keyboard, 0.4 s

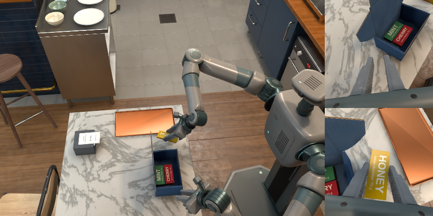R 15 1314 954, -56 81 21, 34 0 94, 44. L 70 1236 576, -47 77 44, 68 0 73, 24. Base. Camera 1439, -1 75 66, 100 1 0

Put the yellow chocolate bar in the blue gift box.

R> a6 f2 s98 q13 x3
